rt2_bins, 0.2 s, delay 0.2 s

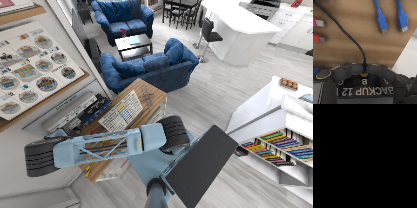R 707 581 877, 30 14 -94, -26 96 6, 8, tips 0 -17 158, 30 126 155, 0 14 159, -30 125 156. Base. Camera -7 158 1897, 41 -35 -84, -65 -76 0

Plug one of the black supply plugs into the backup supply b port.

0 130 128 128 129 127 130 255 128 128 128 128 128 128 128 128 128 128 128 128 128 128 128
